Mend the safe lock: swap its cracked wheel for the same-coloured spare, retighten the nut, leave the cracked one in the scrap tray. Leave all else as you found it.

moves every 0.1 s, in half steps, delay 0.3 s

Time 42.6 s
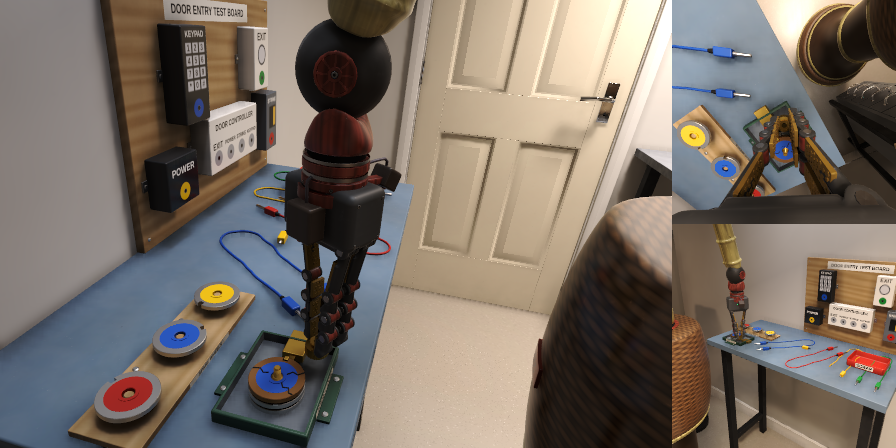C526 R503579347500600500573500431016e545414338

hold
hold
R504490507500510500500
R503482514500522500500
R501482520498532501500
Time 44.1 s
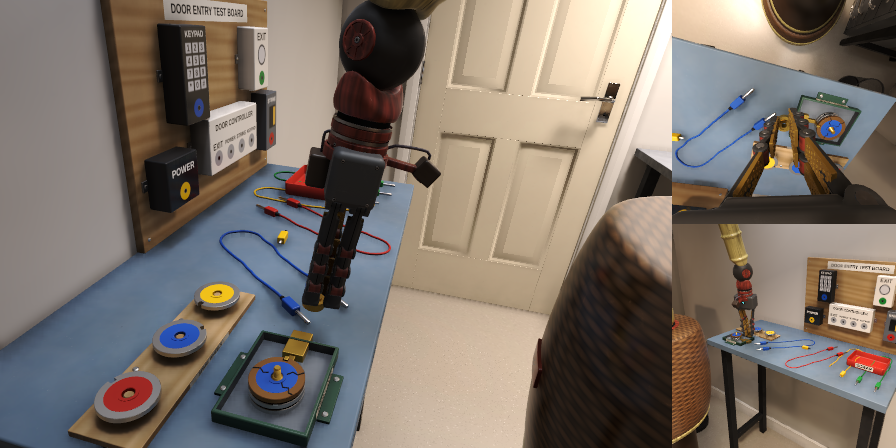C526 R503574361483599498498497400016e554411345

R502496546471576527500
R501498549465578528500
R500500550457578530500e534542518
R500500550450576529500
R499502553447574528500
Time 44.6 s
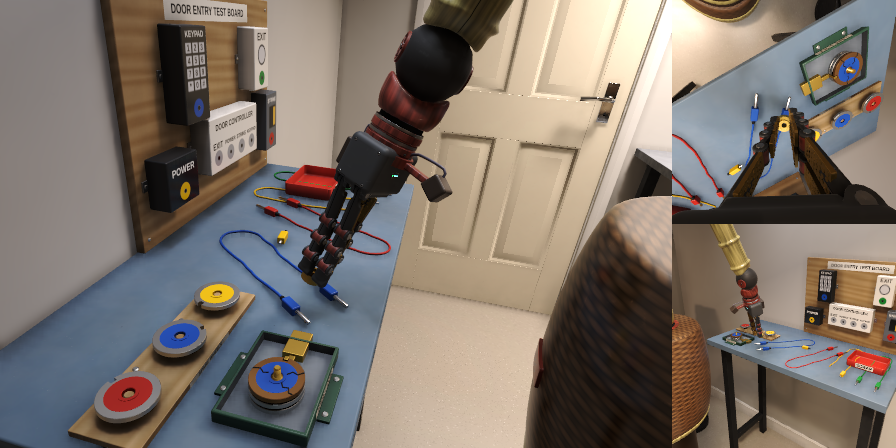C526 R502574373459591496439469427016e575421345

R501502552443570528500
R501502549439566530500
R501502549436560530500
R500504547435556526500
R501506545434550524500
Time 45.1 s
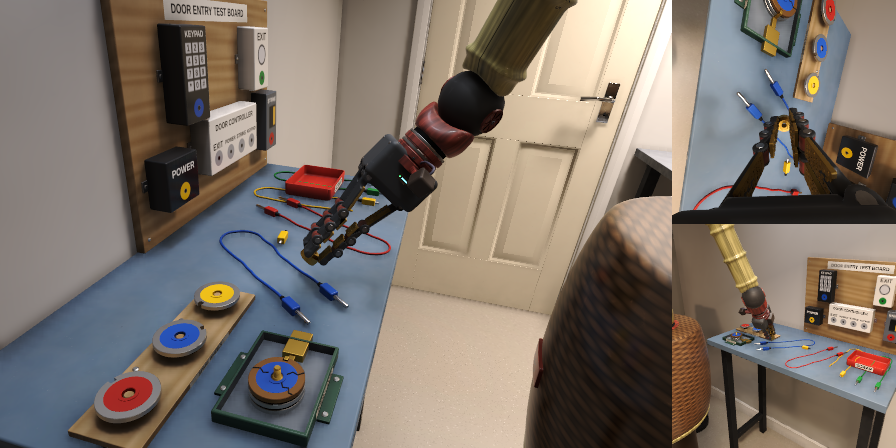C526 R502575387432573492427432503016e581431353

R500506543434544524500
R501506540435538523500
R501508536439532521500
R500508534441526518500
R501508531445522516500
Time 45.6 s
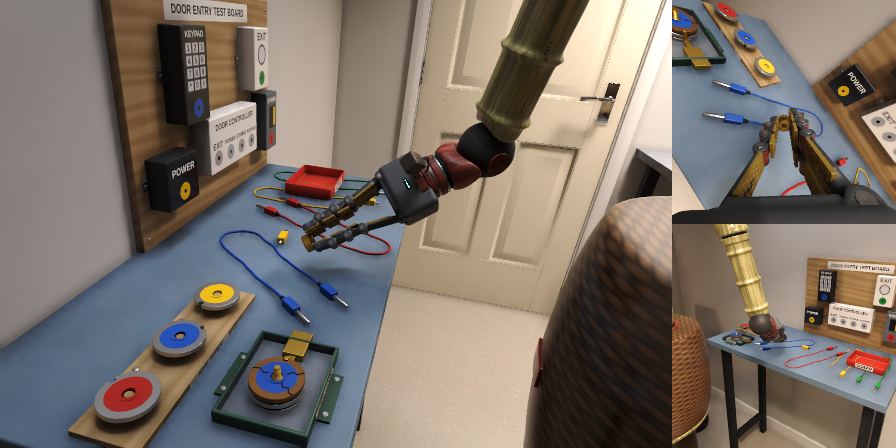C526 R502577400413549491460443572016e579444372

R501508527452520512500
R502510521458516511500
R500510518465512507500
R500514513472508503500
R499514507483506502500
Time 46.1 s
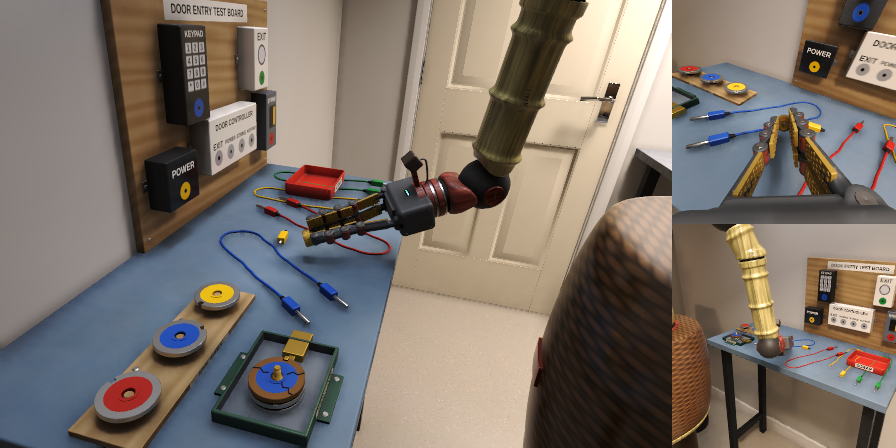C526 R502580409405530490484483597016e579457388

R502516499
R502514499
R501510497
R501508497
R501504497
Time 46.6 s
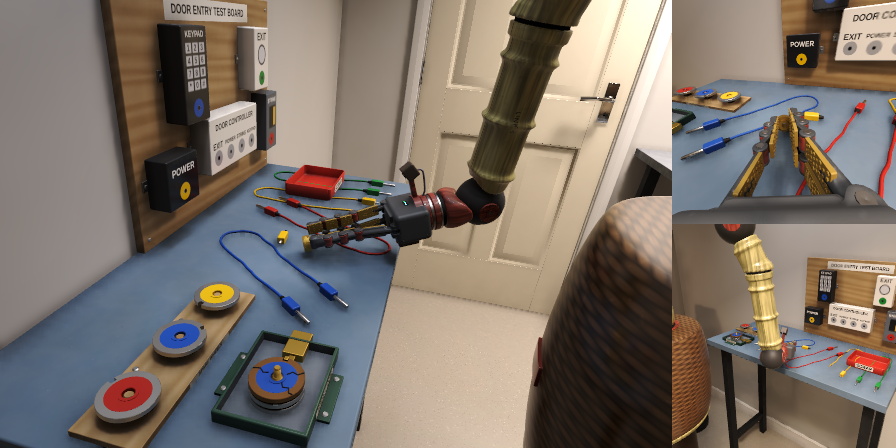C526 R502584412404526490490500599016e578465394

R502502499
hold
hold
R501500497
R501502497
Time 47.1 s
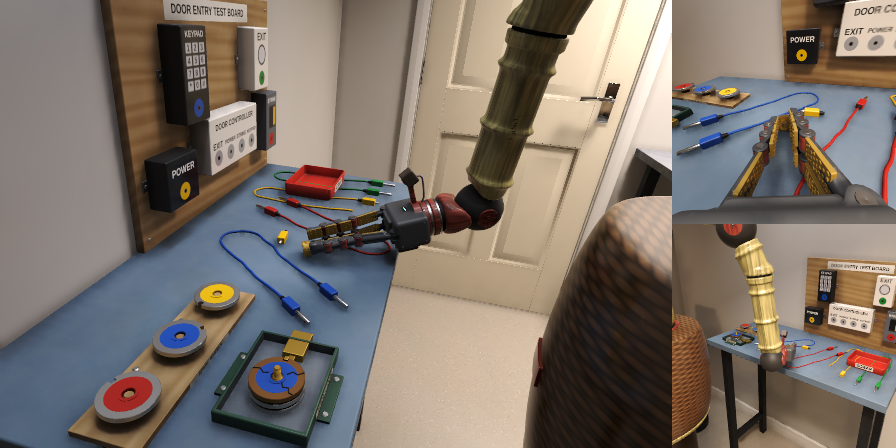C526 R502587412404525490490500599016e578468394

R501504497
R501504497499500498506
hold
hold
hold
hold
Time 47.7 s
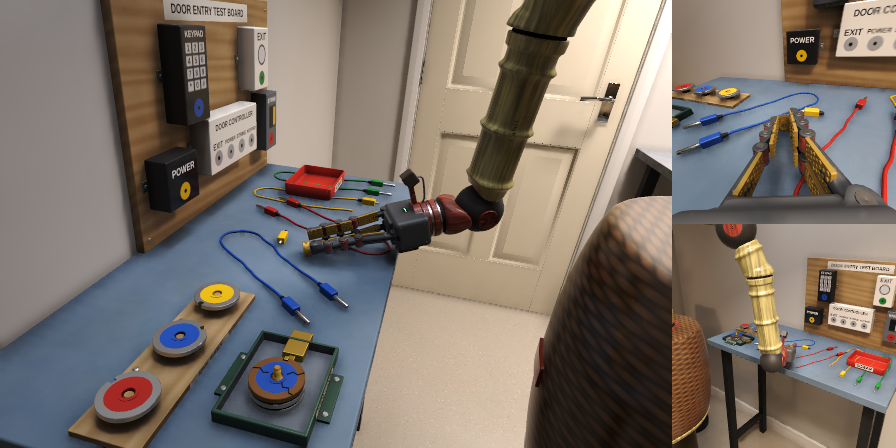C526 R502587412404525490490500599016e578469395

hold
hold
R502500495
R506498494
R510496497
R515494499
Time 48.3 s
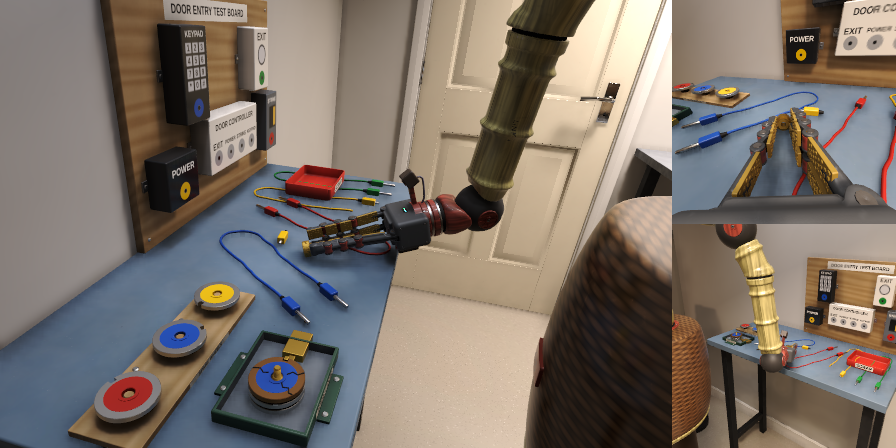C526 R502587412404525490490500600022e578468395

R518488500
R518480500502500499500
R512470498511498494500
R505464497518494488500
R501460497530488479500
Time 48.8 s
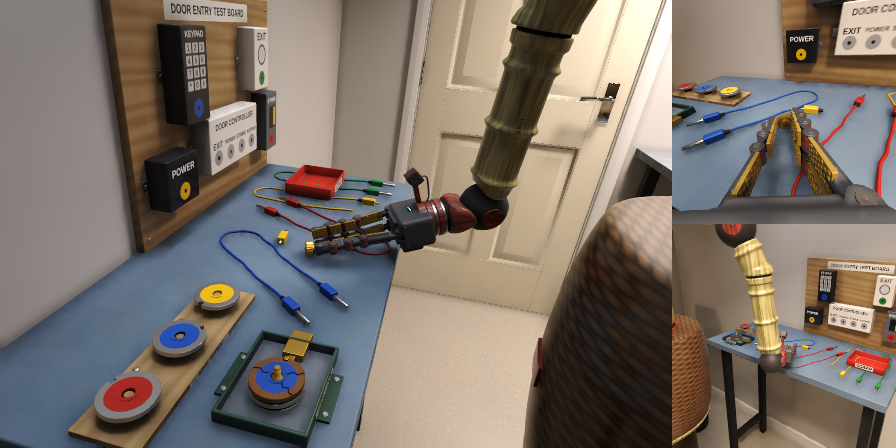C526 R504586412404526490490500599023e580467395

R501462497538484473528
R499466498546480467500
R499472498550474462500
R495480498552466457500
R492490498552460454500
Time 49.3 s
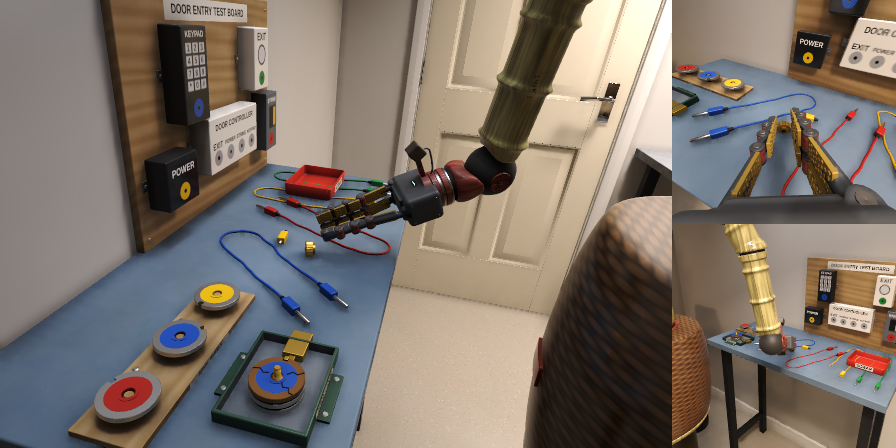C526 R506578412409541491482482597023e581451387

R487496498549452451500
R487500498546448450500
R484500500540448451500
R485502497533448455500
R486504499526450459500
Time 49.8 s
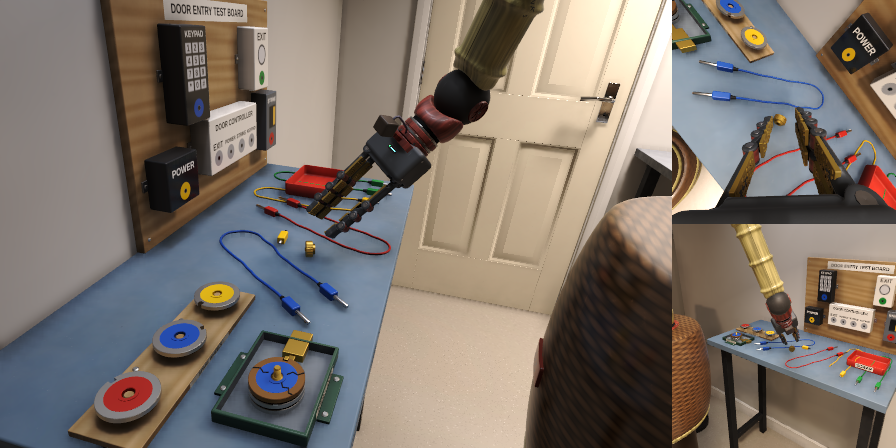C526 R504575411436576493441457569041e576431373

R487506498520454462500
R488506495515456465500
R491508496511458465500
R496510497508464468500
R499510498507472476500
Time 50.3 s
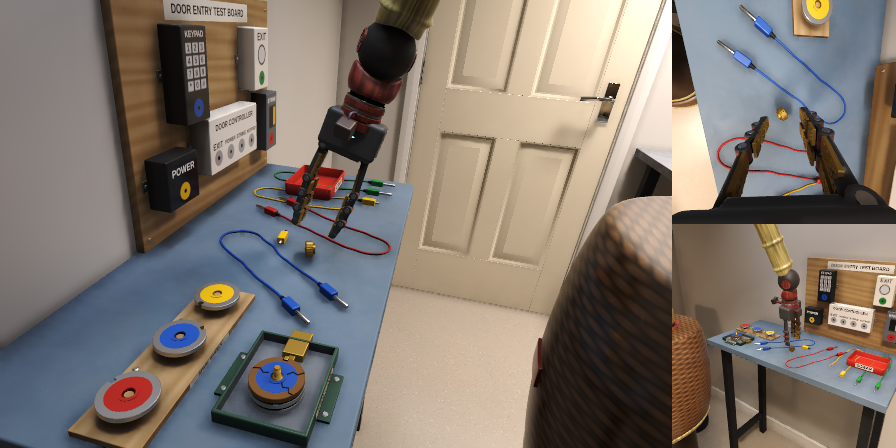C526 R500576412474596497406475521051e558420374

R504508498505480484500
hold
hold
R502498499500500500500
R502498499
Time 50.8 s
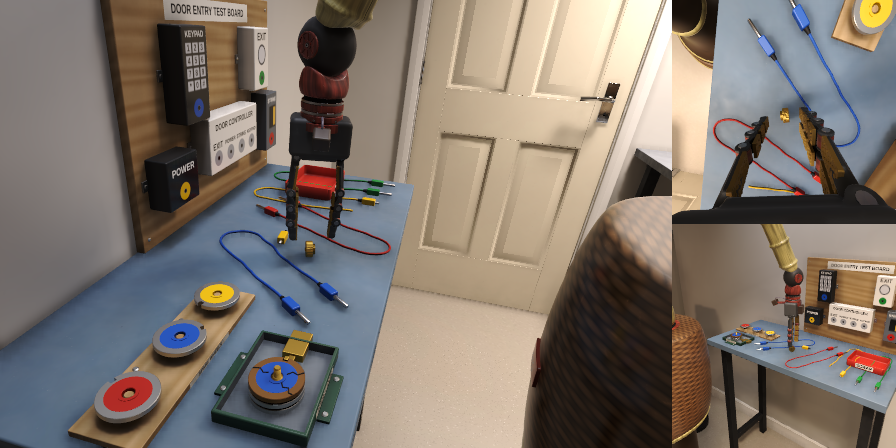C526 R498579412499600500400499491051e545422374

hold
hold
hold
hold
R503496496
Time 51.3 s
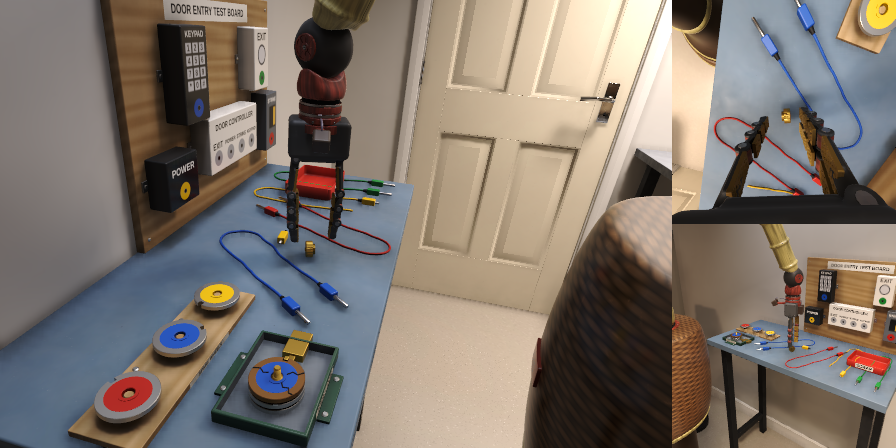C526 R498579412500600500401500490051e545423374

R502496495
hold
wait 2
R505508502
R509516504
R513518502
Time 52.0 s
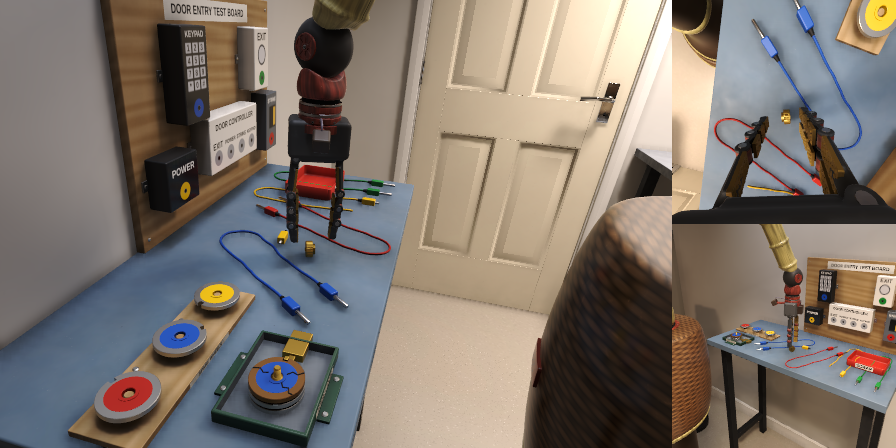C526 R498579411500600500401500490051e545423374

R513514500
R512510498
R512502501
R513496500
R516492500
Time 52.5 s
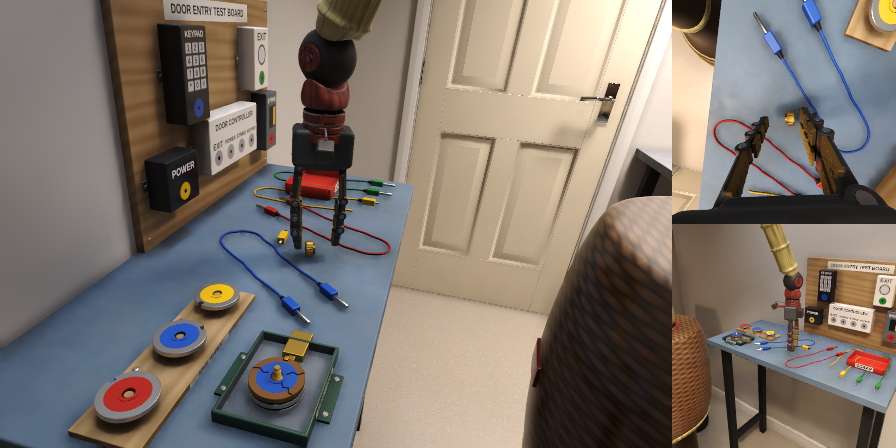C526 R500583412500600500401500490051e544425376

R516492500
R516492500
R514492501
R512492501
hold
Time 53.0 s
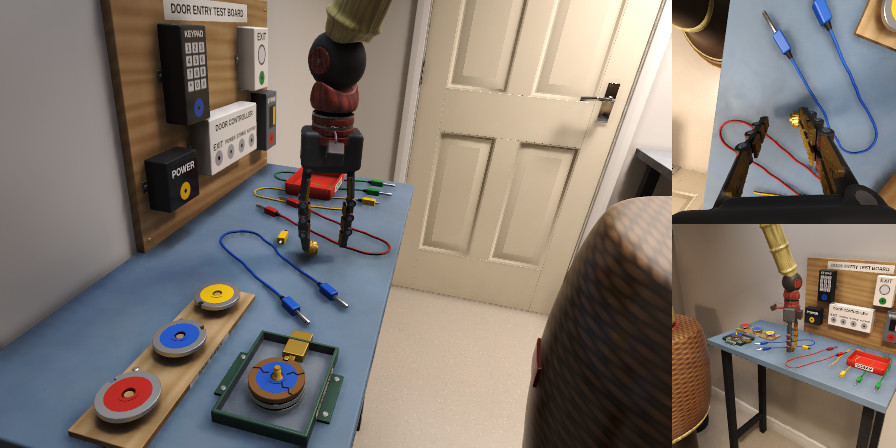C526 R504583412500600500401500490051e546424376

hold
hold
hold
R502492499
R502482495500500500526
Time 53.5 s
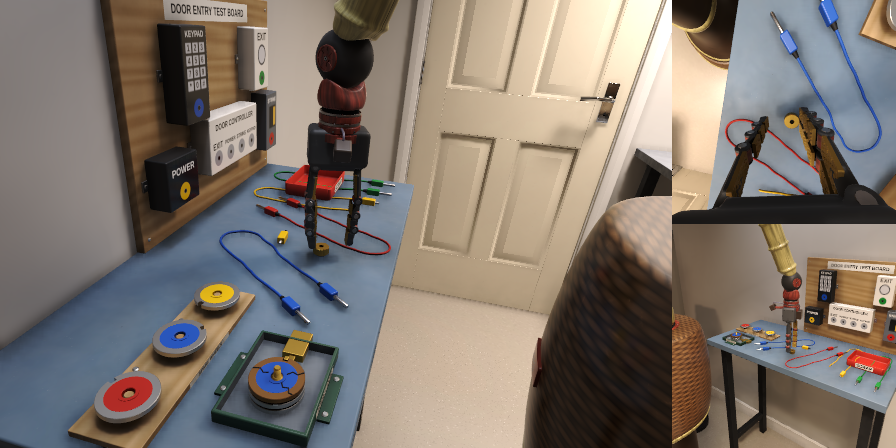C526 R506582412500600500401500490051e547423376

R499468478
R494456455
R488460422
R482472394
R480486374
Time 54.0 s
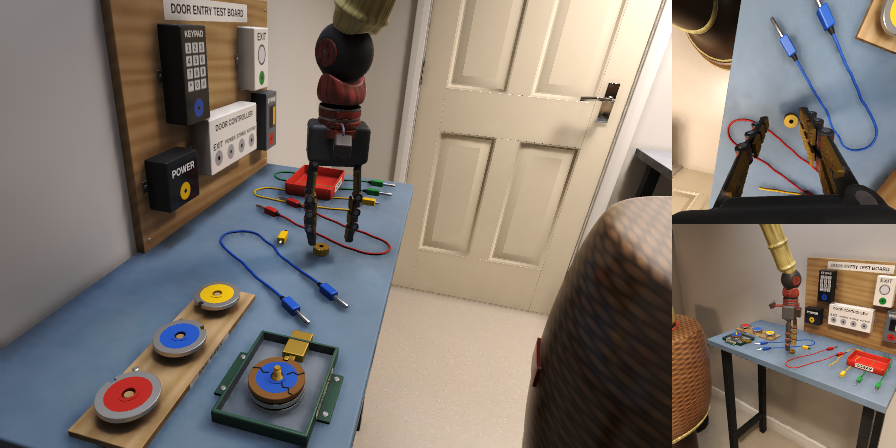C526 R506579411500600500401500490051e548421374

R480494370
R480500370
R479498373
R479498373
R479498373
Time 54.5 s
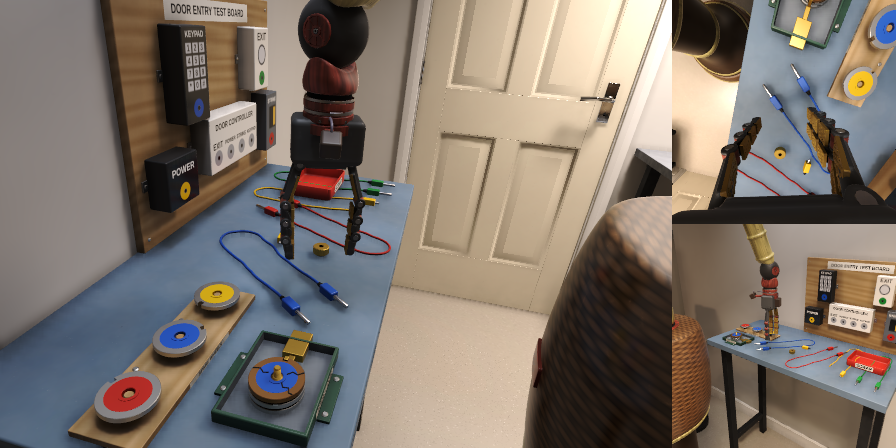C526 R501573383500600501401500490077e547414357

R482500378
R483502389
R488506409
R490510435
R495518466
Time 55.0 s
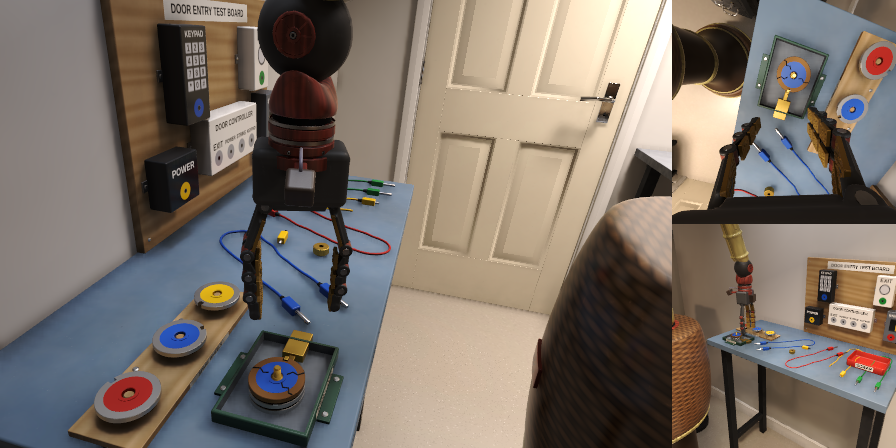C526 R494574350500600502401500490077e543412339

R501522488
R503516501
R501506502
R503500501498500501500
hold
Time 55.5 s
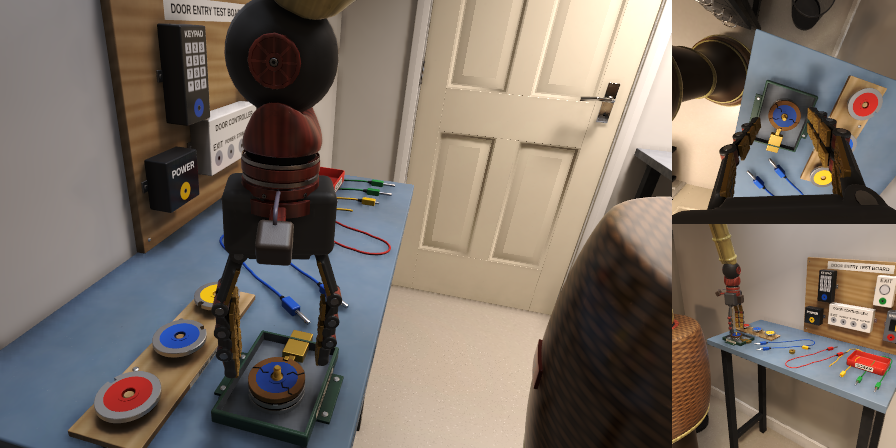C526 R492578335500600501401500490077e539415331

hold
R503498501
hold
hold
hold
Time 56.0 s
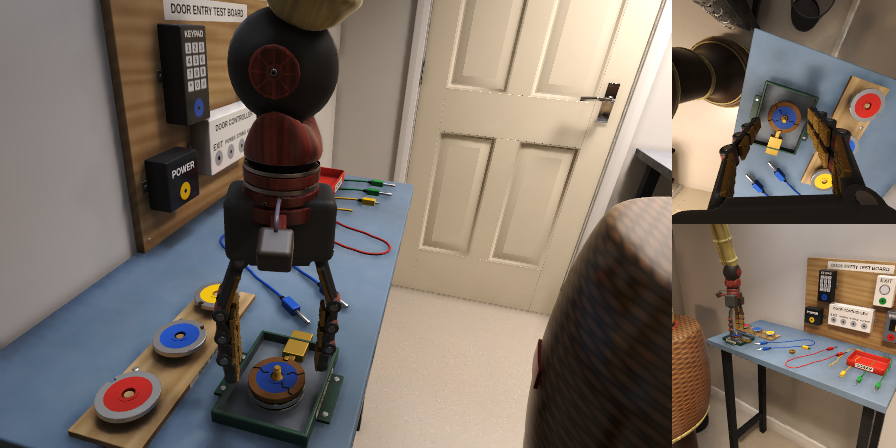C526 R492579335500600500401500490077e538416331

hold
R504496503
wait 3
R503504501
R503510501
R503514501
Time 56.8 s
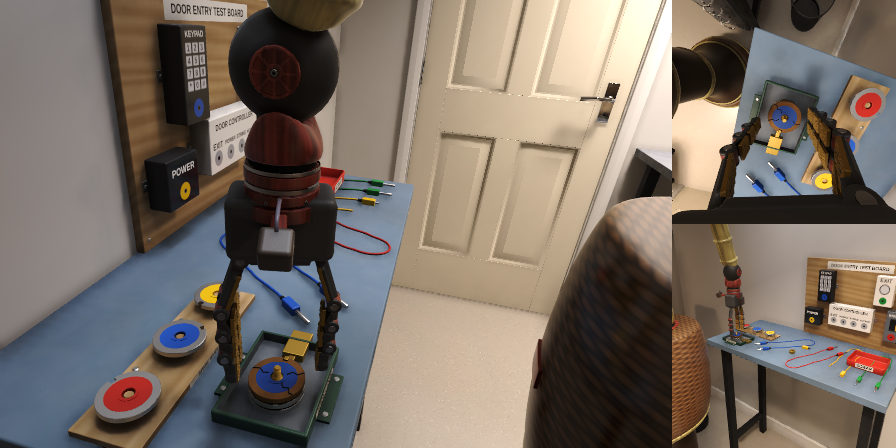C526 R492579335500600500401500490077e538416331

R501512502
R501510502
R503506501
hold
hold
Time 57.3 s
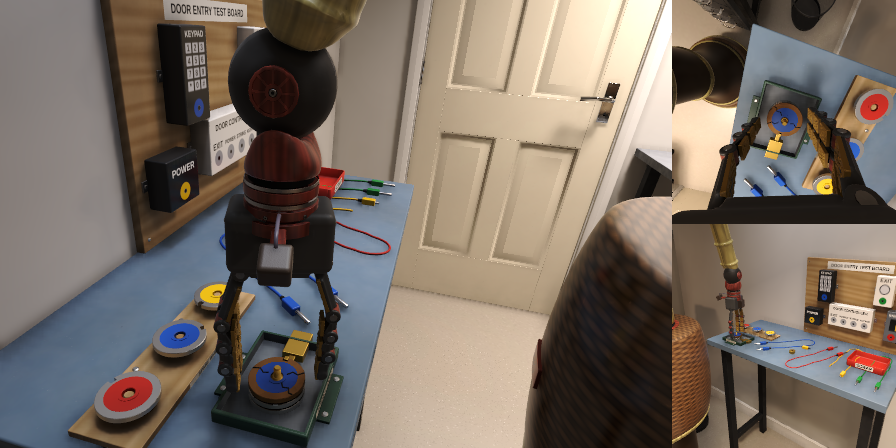C526 R492583335500600500401500490077e536418332

R503496501500500500460
R501496502500500500460
R501498502500500500460
hold
R503498501500500500460
R503496501500500500460
